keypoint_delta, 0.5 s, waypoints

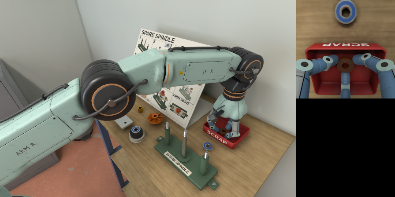R 223 468 417, -1 100 0, -15 0 99, 30, tips 0 -23 145, 20 11 145, -20 11 145. Base. Camera 486, -5 59 80, 100 9 0

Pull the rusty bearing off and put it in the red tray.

R501473500500500495498499504t500498500i502501500m499501500 B500500500
